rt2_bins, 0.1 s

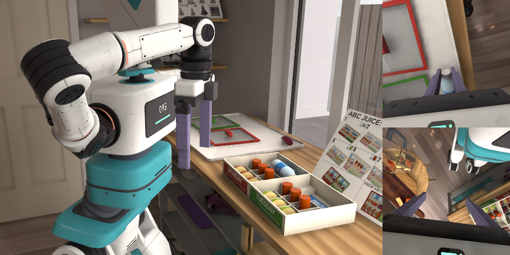R 316 -197 1099, 0 0 -100, 0 100 0, 128. L -76 764 854, 0 0 -100, -81 -59 0, 30. Base. Camera 578 -937 1394, -33 90 -29, 94 34 0

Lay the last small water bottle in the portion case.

0 128 128 128 128 128 128 0 128 128 142 128 128 128 255 128 128 128
